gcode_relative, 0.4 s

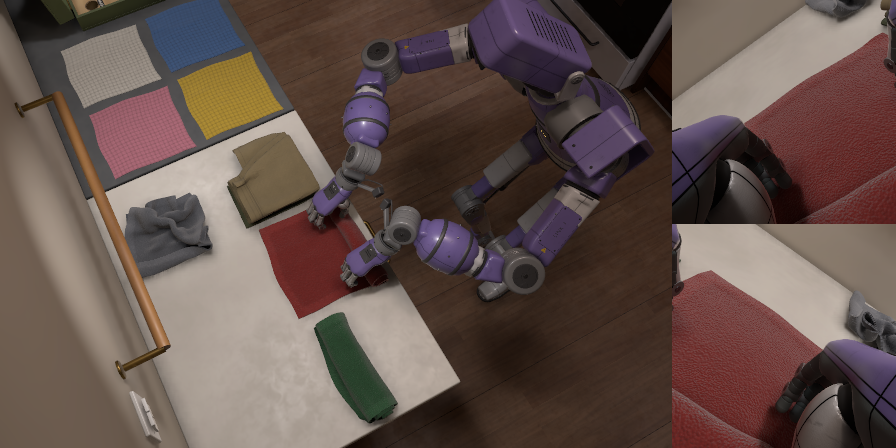R 618 -79 839, -4 3 -100, 100 0 -4, 42, tips 15 18 124, 21 75 125, 4 75 125, -12 76 121. L 618 78 839, -4 -3 -100, -100 0 4, 43, tips 15 -18 124, 21 -76 125, 4 -75 125, -12 -76 122. Base. Camera 961 620 2415, -20 -39 -90, -89 46 0

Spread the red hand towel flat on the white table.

T1 G91 G1 X11.2 Y0.4 Z1.4 A0.1 B-9.2 C0.0 S42.4
T2 G91 G1 X11.1 Y0.1 Z1.6 A-0.2 B-9.1 C0.0 S42.8
